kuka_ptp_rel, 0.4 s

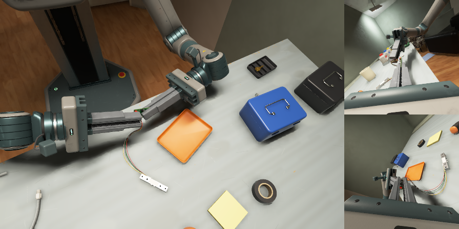R joints 55 25 -64 103 -86 35 31, 580 150 111, 6 97 -25, 42 -25 -87, 11. L joints 11 25 8 112 -80 77 -75, 554 184 82, 31 -94 -12, -90 -24 -38, 3. Torso joints 608. Camera 834 110 621, -42 23 -88, 33 94 9

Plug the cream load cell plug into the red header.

R: PTP_REL {A1 -0.80, A2 0.23, A3 0.36, A4 0.53, A5 -0.01, A6 -0.57, A7 -3.03}
R: GRIP(0.0)
L: GRIP(0.0)
